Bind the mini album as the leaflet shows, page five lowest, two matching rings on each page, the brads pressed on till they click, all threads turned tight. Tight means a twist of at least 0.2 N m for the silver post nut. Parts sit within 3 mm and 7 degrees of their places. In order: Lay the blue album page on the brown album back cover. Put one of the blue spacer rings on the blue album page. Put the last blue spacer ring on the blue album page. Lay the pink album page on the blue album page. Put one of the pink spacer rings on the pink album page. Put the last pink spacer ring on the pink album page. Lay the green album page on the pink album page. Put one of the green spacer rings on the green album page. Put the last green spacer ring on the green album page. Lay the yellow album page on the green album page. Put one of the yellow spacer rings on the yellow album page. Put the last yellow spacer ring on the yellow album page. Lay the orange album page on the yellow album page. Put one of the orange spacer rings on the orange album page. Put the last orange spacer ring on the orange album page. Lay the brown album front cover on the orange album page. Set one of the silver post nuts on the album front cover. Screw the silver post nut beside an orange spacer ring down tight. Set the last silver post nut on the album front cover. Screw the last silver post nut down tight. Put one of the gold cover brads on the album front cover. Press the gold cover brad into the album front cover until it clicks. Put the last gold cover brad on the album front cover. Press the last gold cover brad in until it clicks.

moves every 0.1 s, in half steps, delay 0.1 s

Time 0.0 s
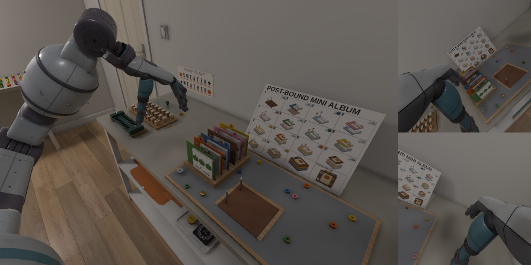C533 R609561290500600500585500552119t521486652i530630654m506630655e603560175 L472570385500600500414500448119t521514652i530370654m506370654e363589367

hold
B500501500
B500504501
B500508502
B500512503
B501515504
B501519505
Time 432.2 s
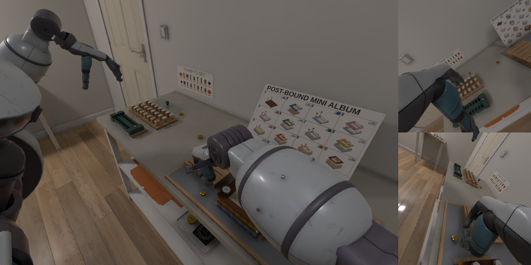C533 R501621368499600503466497594002t524542633i527574635m509554591e559564238 L396570460500600500424500436119t521514652i530370654m506370654e291589424

R500480500t500492500
hold
R500500500
hold
R500502500
R492512499500498500500
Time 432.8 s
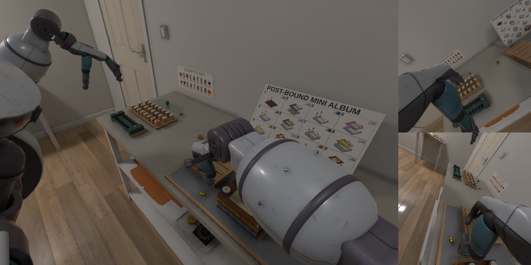C533 R501619368499600503466497594013t524534633i526582635m509554592e559563238 L396570460500600500424500436119t521514652i530370654m506370654e291589424

R483524494500496500500
R480542491500494500500e501512503
R483554490500494500500
R497556492500494500500
R515552496500494500500
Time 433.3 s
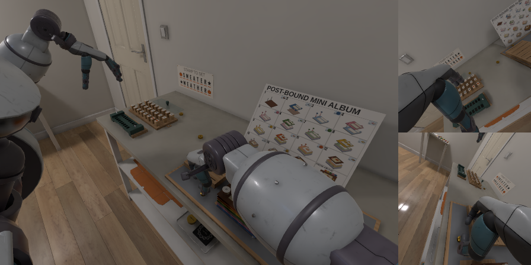C533 R498630366499600503462497592013t524534633i526582635m509554592e559567238 L396570460500600500424500436119t521514652i530370654m506370654e291589424

R523540497502494501500
R519528497
R512514499500498500500
hold
hold
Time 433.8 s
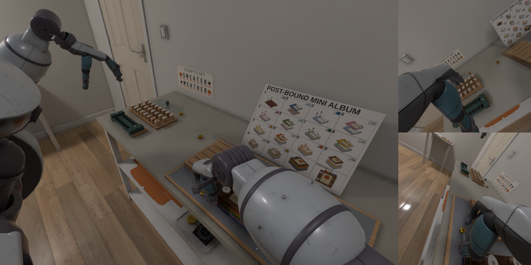C533 R502636365498600503459496591013t524534633i526582635m509554592e559571236 L396570460500600500424500436119t521514652i530370654m506370654e291589424

hold
hold
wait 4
R497512507
R493524515e504504521
R494532513
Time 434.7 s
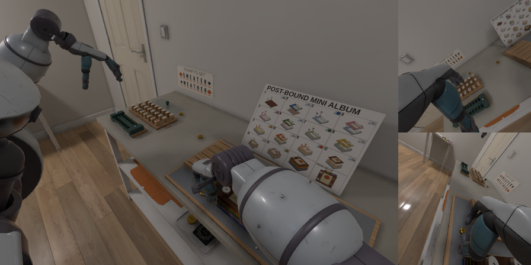C533 R501638367499600503459497591013t524534633i526582635m509554592e559572238 L396570460500600500424500436119t521514652i530370654m506370654e291589424

R499528506
R500516500
R501506498
R500500500
hold
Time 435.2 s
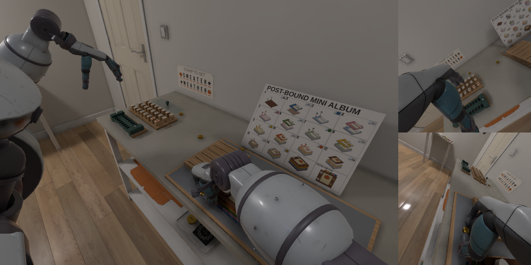C533 R501642367499600503459496591013t524534633i526582635m509554592e559574239 L396570460500600500423500436119t521514652i530370654m506370654e291589424

hold
hold
Rt500503500i500496500
R501500503t500505500i501495500
Ri501495500
Ri501495500
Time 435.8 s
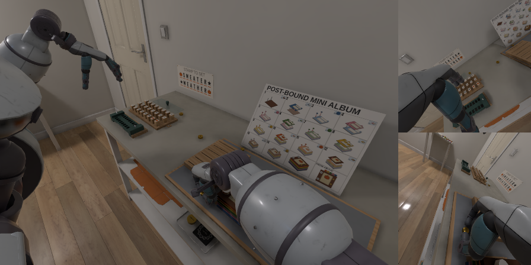C533 R501642368499600503459496591007t524538633i526578635m509554592e559574240 L396570460500600500424500436119t521514652i530370654m506370654e291589424

Ri500495500
Rt500501500i500495500
R500498500t500502500i500495500
R500496500t500500499i500499499
R500492500t500503498i500497498m500500498
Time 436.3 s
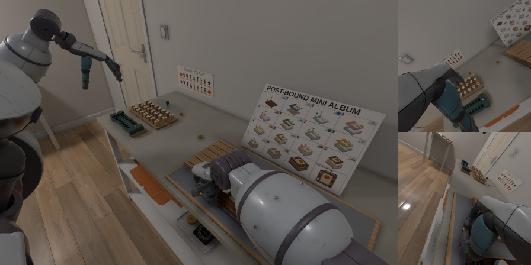C533 R501642368499600503459496591003t524539633i527573636m509554592e559573240 L396570460500600500424500436119t521514652i530370654m506370654e291589424

R500492500t500502499i500498498m500500497
R500494500t500504499i500496499m500500496
Ri501495498m500500496
Rm500500496
Rt501505498i501495498m500500496
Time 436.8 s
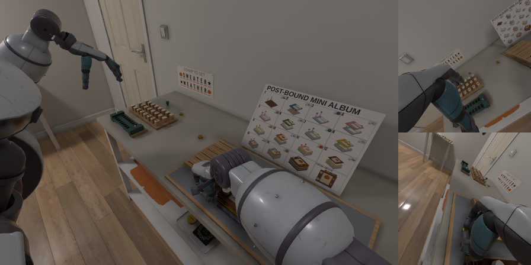C533 R501641368499600503459496591003t524540633i527572635m509554588e559573240 L396570460500600500424500436119t521514652i530370654m506370654e291589424

R500496500m500500496
R500478500m500500496
R500454500
R502426501m500500496e499462493
R508410497e497454488
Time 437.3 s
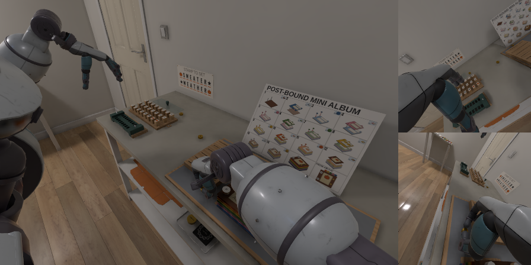C533 R501634368499600503459496591003t524540633i527572636m509554582e559571239 L396570460500600500424500436119t521514652i530370654m506370654e291589424

R533414486500498500500t500506498m500501498e493462473
R563434473m500502499e490480449
R588462465499496502500t500507498i501494497e488496435
R600486458t500508497i501493496
R604502455498496499500t501508496i501492496
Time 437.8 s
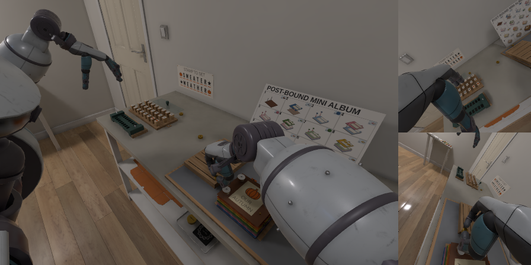C533 R518617361498600504457496590004t524540634i527572636m509556579e556565226 L396569460500600500423500436119t521514652i530370654m506370654e291589424

R604504455498496499500t501509496i502491496
R604502459498496499500t501510495i502490495e487508452
R604502459500496500500
R597502460498496499500
R582508465
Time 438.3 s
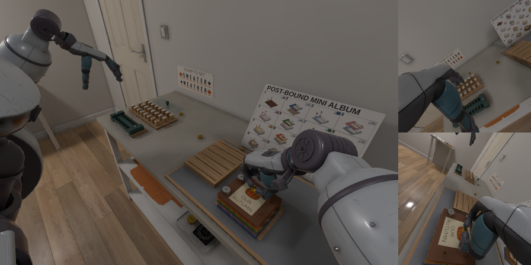C533 R544618349498600504454496588004t524540634i527572636m509556579e553569214 L396570460500600500423500436119t521514652i530370654m506370654e291589424

R551522479498498499500
R521532492
R503524499t501510496i501491495
Rt501507497i501494497m500500499
Rt501505498i501495498
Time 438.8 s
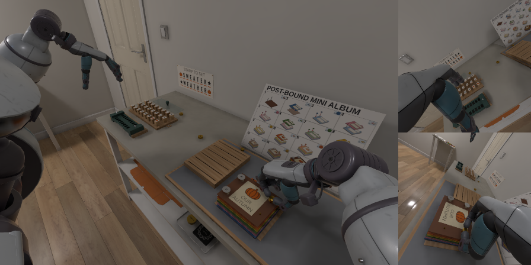C533 R551623347498600503453496588004t524540634i527572636m509556579e552571212 L396570460500600500424500436119t521514652i530370654m506370654e291589424

hold
hold
R502504501e501494503
R502508501
R500512500
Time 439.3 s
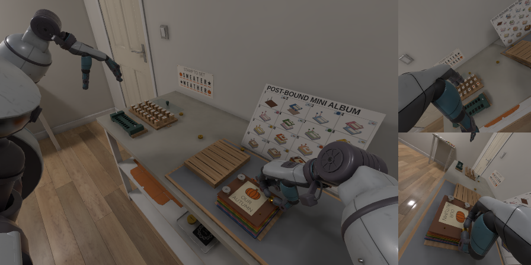C533 R551624347498600503453497588004t525540634i527572636m509556578e552570213 L396570460500600500424500436119t521514652i530370654m506370654e291589424

R500510500
R500512500
R500510500
R500508500
R500500500i501495497
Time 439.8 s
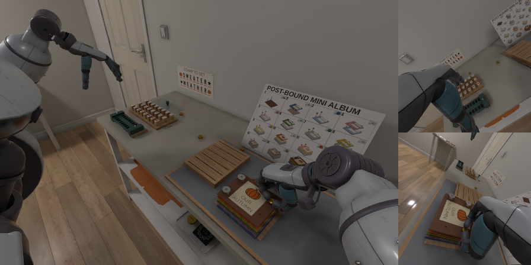C533 R551626347498600503453497588004t525540634i527572636m509556578e552571213 L396570460500600500424500436119t521514652i530370654m506370654e291589424

Rt500506497
hold
Ri501494497
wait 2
Rt500505498i501495497
R500498500t500502499i500498499
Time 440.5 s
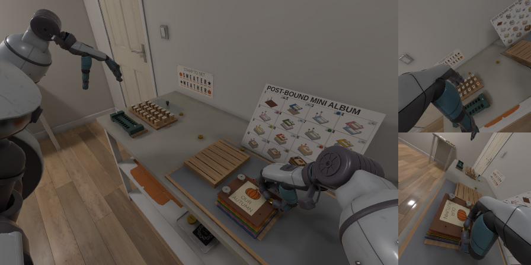C533 R551626347498600503453497588004t524540633i527572636m509556578e552571213 L396570460500600500424500436119t521514652i530370654m506370654e291589424

R500496500t500499500i500501500
R500494500
R500486500t500499500
R500480500t500497500i499505500m500499504
R500484500t500496500i499506500m500498509
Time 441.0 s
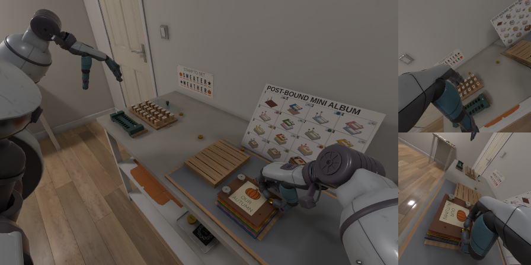C533 R551624347498600503453497588005t524539633i527573636m509556578e552571213 L396570460500600500424500436119t521514652i530370654m506370654e291589424

Rt500498500i499505499m500499510
Rt500501500m500499509
Rt500501500m500500506
Rt500503500i500498500m500500504
R503498499t500506500i501495500
